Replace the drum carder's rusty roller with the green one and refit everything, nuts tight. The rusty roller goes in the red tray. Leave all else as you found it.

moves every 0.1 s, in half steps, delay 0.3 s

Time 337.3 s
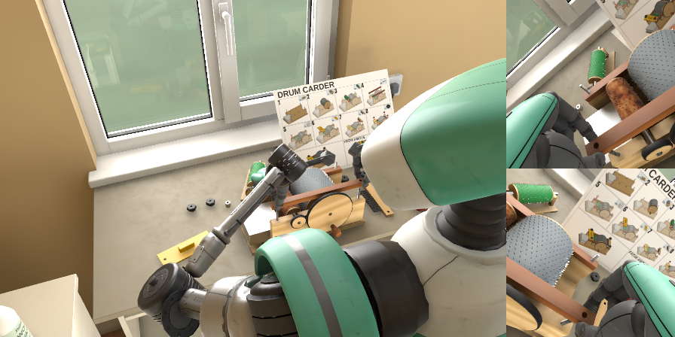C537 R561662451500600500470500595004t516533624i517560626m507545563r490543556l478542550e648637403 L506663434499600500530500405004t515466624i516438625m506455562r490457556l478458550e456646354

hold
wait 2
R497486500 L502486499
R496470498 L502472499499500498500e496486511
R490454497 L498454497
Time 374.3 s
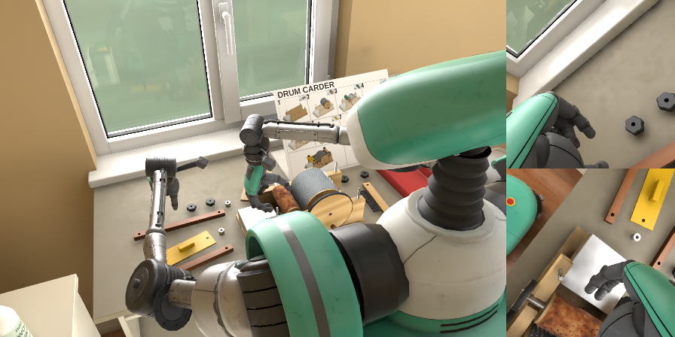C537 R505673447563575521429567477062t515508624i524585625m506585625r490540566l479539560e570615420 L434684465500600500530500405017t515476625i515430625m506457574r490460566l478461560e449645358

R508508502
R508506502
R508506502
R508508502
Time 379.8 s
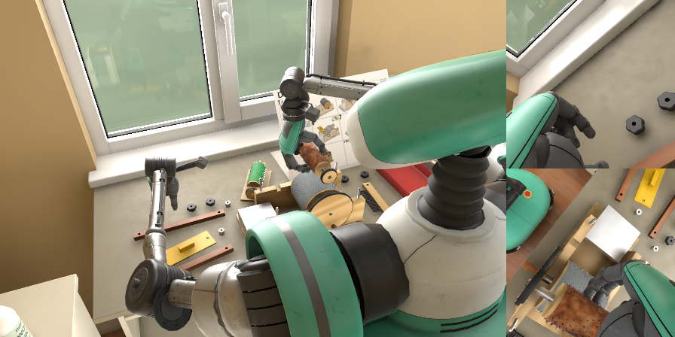C537 R527647455563574523430567475048t515515624i524578625m507578625r490543556l478542551e592603431 L432683463500600500532500405017t515476625i515430625m506457574r490460566l478461560e449645357

B521496549
B516497538
B508498520
hold
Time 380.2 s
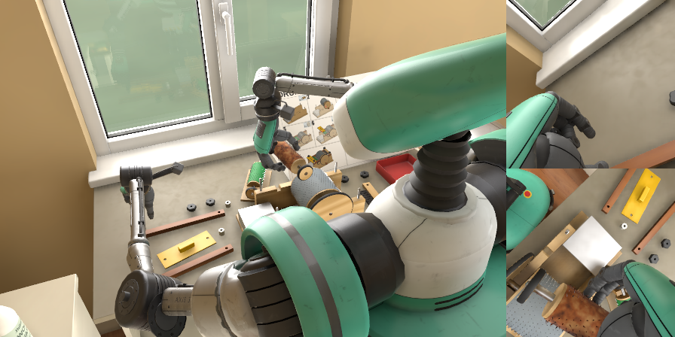C537 R506648460559574532435567463048t515515624i524578625m507578625r490543556l478542551e577603445 L410685453500600499546499411017t515476625i515430625m506457574r490460566l478461560e445645350

hold
hold
hold
hold
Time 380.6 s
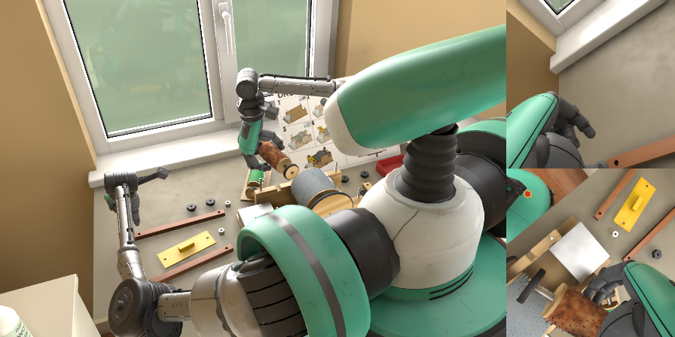C537 R504647459558574534436567462048t515515624i524578625m507578625r490543556l478542551e573603447 L409684450500600500548500412017t515476625i515430625m506457574r490460566l478461560e445645348

hold
hold
hold
hold
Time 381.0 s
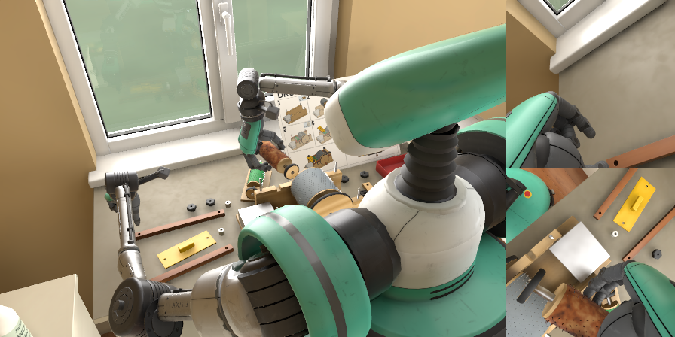C537 R503648460558574534436567462048t515515624i524578625m507578625r490543556l478542551e573603447 L408684451500600500548500412017t515476625i515430625m506457574r490460566l478461560e445645348

E499500
E486499
E459496
E426493
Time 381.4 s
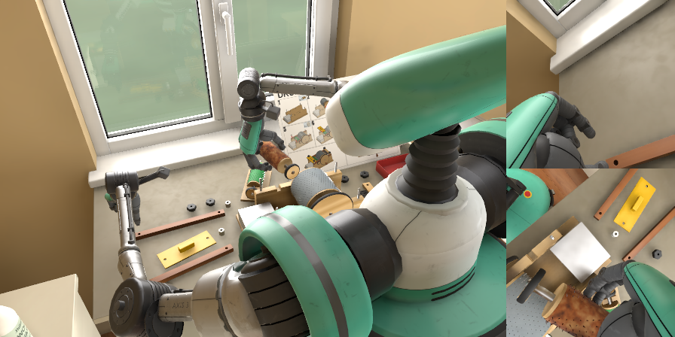C537 R504647460558574534436567462048t515515624i524578625m507578625r490543556l478542551e573603447 L409684450500600500548500412017t515476625i515430625m506457574r490460566l478461560e445645348

E399491
E388490
E396490
E423493
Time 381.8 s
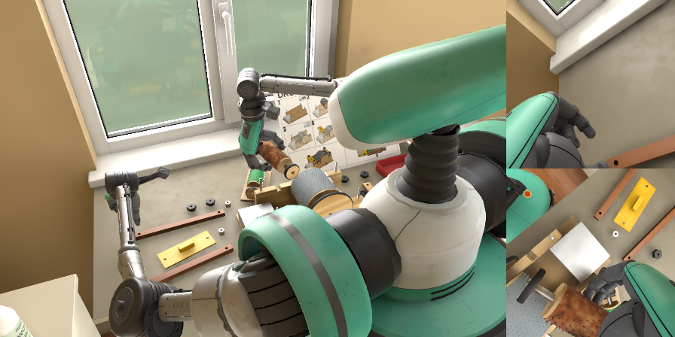C537 R504647460558574534436567462048t515515624i524578625m507578625r490543556l478542551e573603447 L409684450500600500548500412017t515476625i515430625m506457574r490460566l478461560e445645348

hold
hold
hold
hold
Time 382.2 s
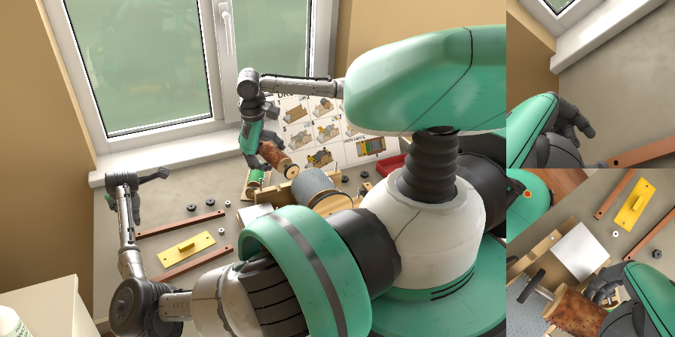C537 R504647460558574534436567462048t515515624i524578625m507578625r490543556l478542551e573603447 L408684450500600500548500412017t515476625i515430625m506457574r490460566l478461560e445645348

hold
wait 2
Re500490500
Re504472499
R500496500e504456497
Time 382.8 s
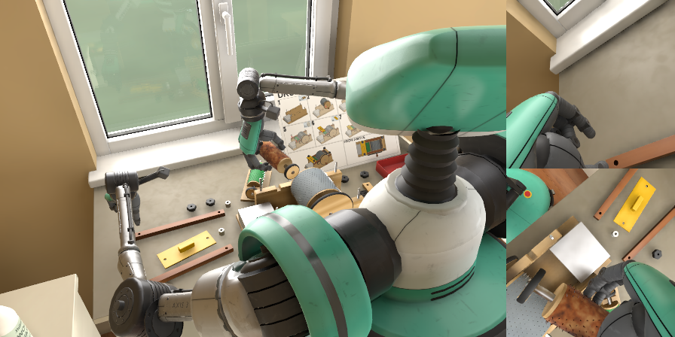C537 R504647460558574534436567462048t515515624i524578625m507578625r490543556l478542551e573603447 L408684450500600500548500412017t515476625i515430625m506457574r490460566l478461560e445645348

R498494500e503450493
R498494500500500502500t503522496m499488496e498448492
Re500450490 Le500498498
Re500460490
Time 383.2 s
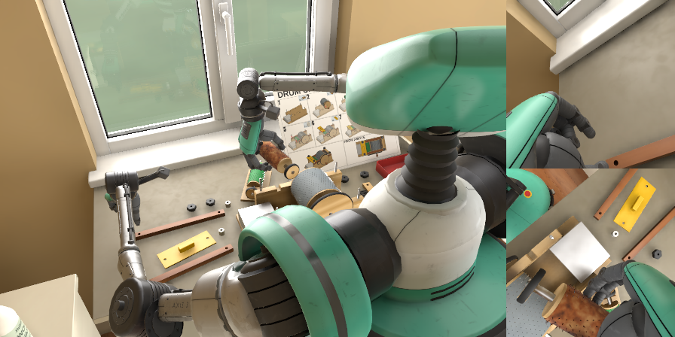C537 R504648460558574534436567462048t515515624i524578625m507578625r490543556l478542551e573595447 L408684450500600500548500412017t515476625i515430625m506457574r490460566l478461560e445645348

hold
hold
hold
R513500504498502502500
